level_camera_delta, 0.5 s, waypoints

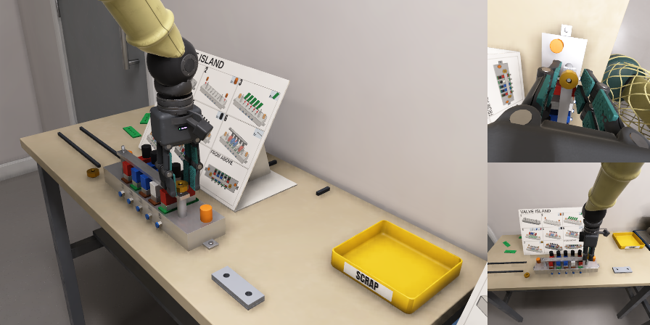R -121 451 823, 0 100 0, -86 0 -51, 35. Camera 570, 0 45 89, 100 0 0

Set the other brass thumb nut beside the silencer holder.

R500500499500624501500
